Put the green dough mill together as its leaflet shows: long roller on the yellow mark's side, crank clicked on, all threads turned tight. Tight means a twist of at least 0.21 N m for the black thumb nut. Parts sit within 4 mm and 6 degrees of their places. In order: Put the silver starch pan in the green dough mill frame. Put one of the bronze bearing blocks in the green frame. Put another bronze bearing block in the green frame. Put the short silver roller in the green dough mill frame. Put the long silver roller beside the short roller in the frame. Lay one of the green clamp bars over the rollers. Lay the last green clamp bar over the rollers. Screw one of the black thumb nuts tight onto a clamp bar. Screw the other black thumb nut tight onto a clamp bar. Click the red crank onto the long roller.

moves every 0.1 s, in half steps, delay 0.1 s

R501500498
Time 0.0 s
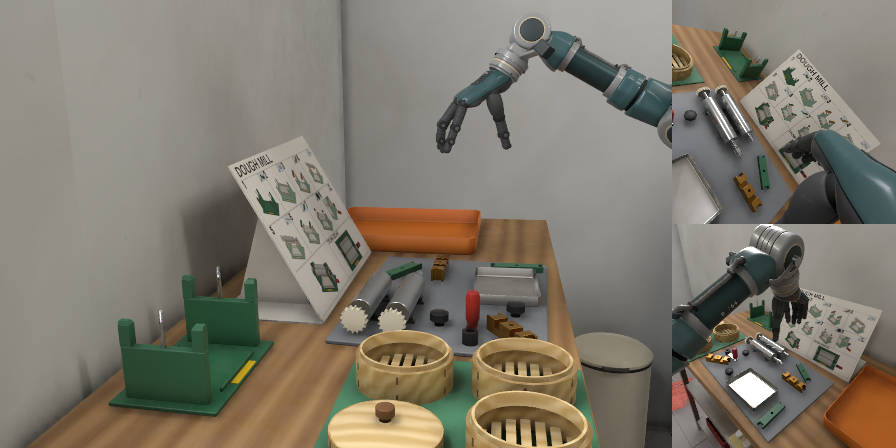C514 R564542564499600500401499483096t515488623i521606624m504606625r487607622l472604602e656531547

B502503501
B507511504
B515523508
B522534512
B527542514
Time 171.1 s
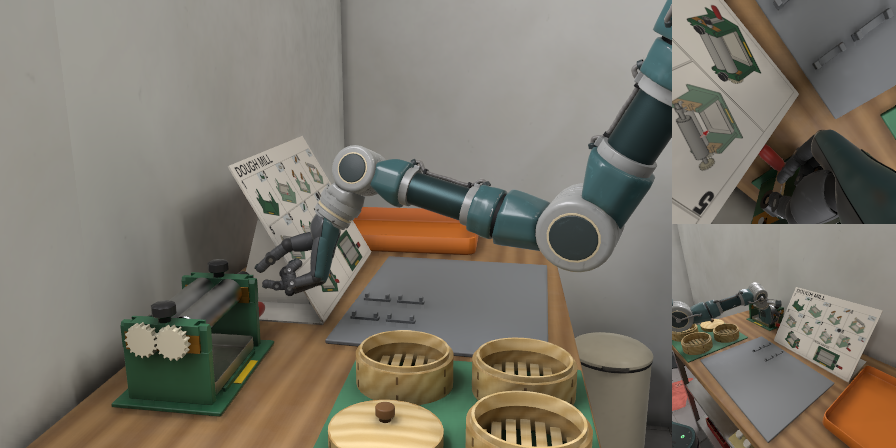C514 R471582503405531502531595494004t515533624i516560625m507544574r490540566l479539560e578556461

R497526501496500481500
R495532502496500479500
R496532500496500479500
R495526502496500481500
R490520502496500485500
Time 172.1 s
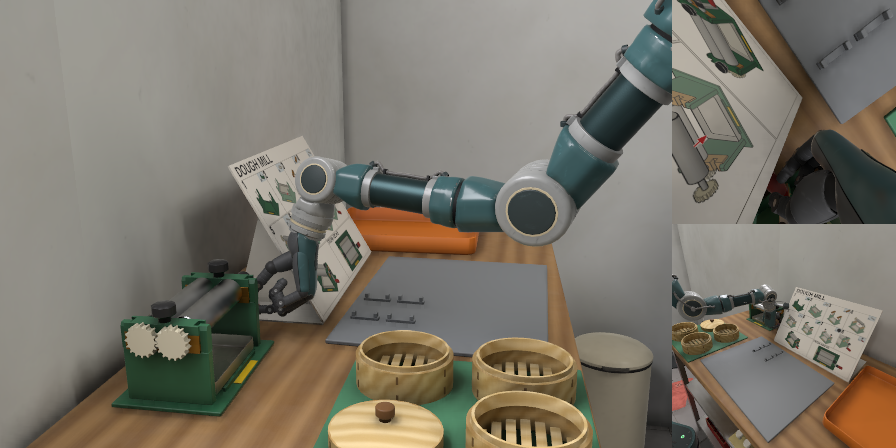C514 R466593504414551499551585490004t515533624i516560625m507544574r490540566l479539560e566548465

hold
hold
R519490496
R536480492t500497500i500503500
R546474490t500491500i499509500
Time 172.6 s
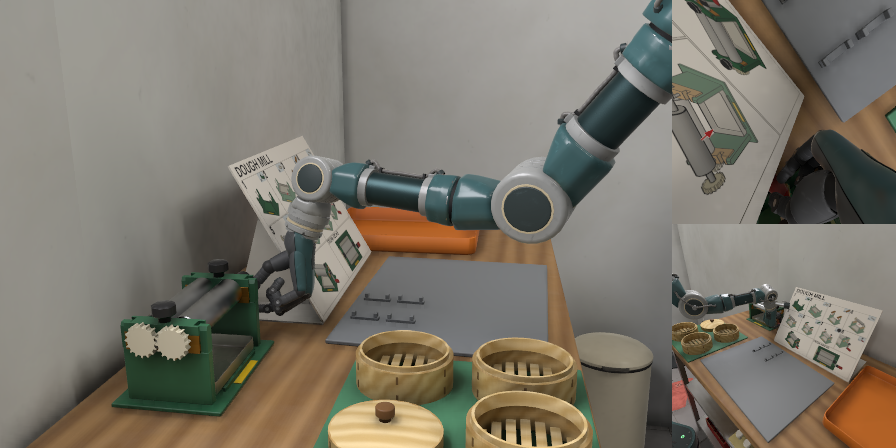C514 R466592504414552499551585490004t515533624i516560625m507544574r490540566l479539560e566548465

R549472489t500487500i499514500
R554464491t500485500i500516500e544518504
R562454494i500511500
R565450496t500494500
R567448497
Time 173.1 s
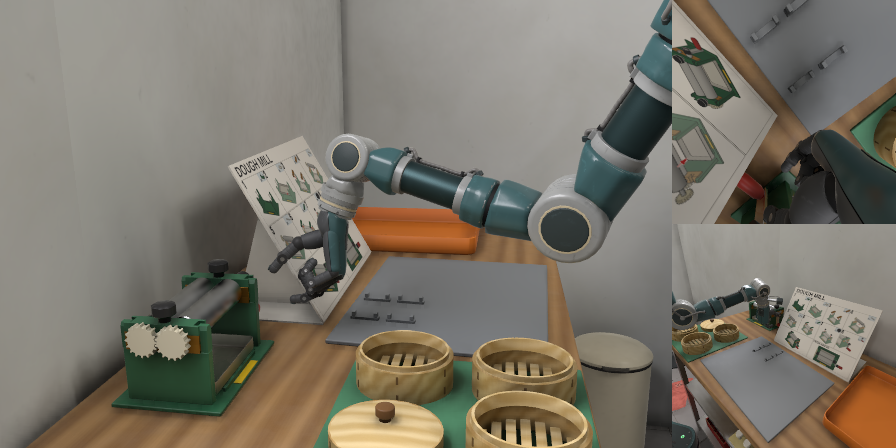C514 R480583502414552500551585490029t515517624i515578625m507544574r490540566l479539560e578554464

R567446497
R567446497
R565446496e535506509
R561448496
R540468498
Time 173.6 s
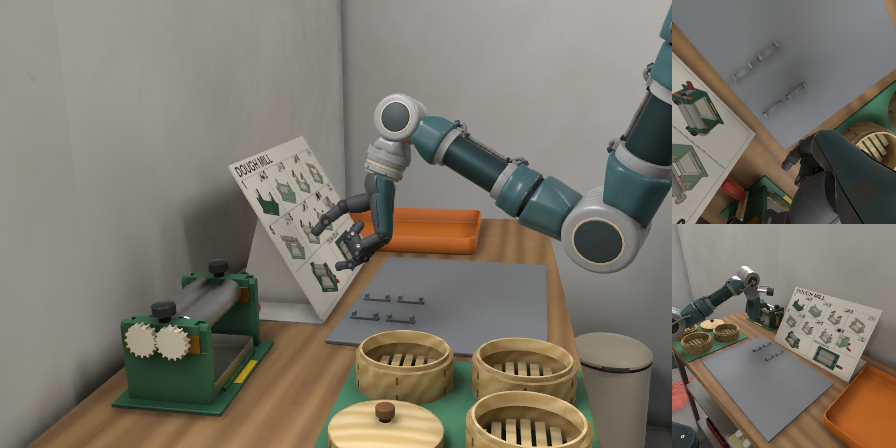C514 R498570501414552500551585490032t515515624i515579625m507544574r490540566l479539560e589557464

hold
hold
R500498500
hold
hold
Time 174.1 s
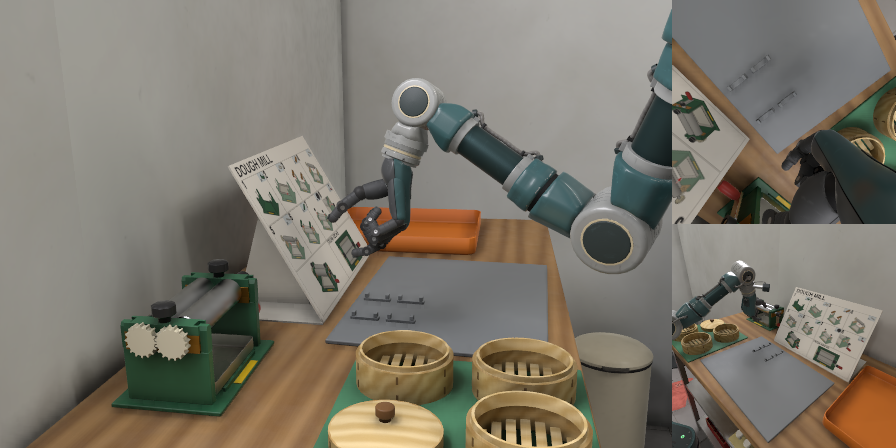C514 R503566501414552499551585490032t515515624i515579625m507544574r490540566l479539560e592558465

hold
hold
hold
hold
hold
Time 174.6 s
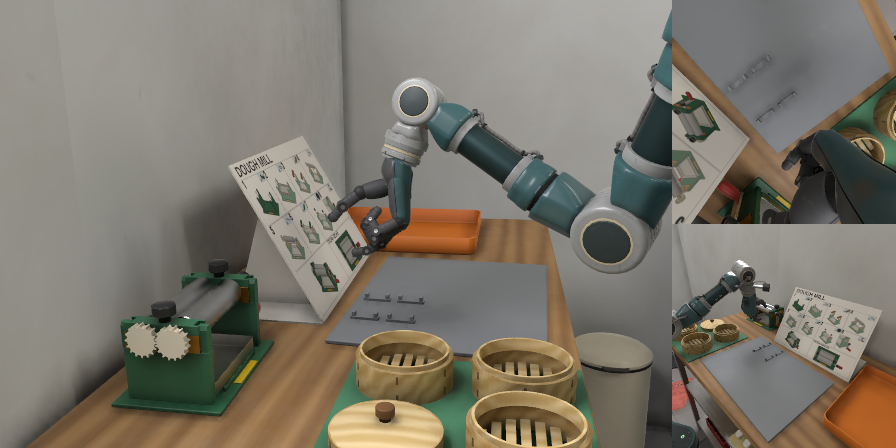C514 R503566501414552499551585490032t515515624i515579625m507544574r490540566l479539560e592558465

hold
hold
hold
hold
hold
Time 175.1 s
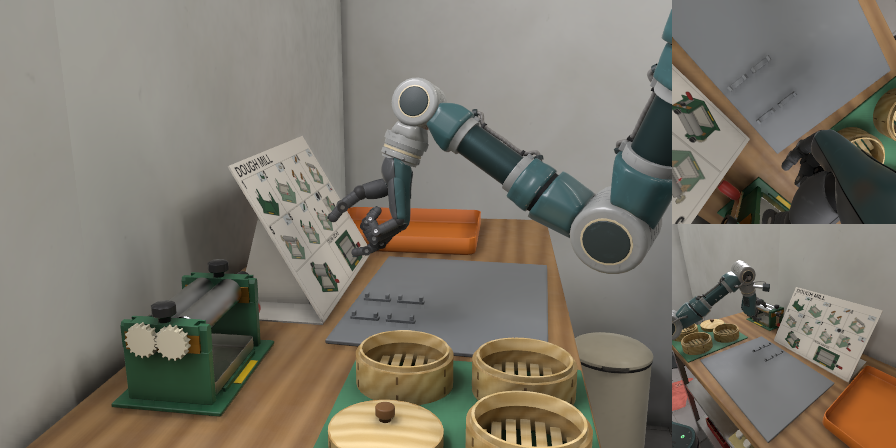C514 R503566501414552499551585490032t515515624i515579625m507544574r490540566l479539560e592558465

done
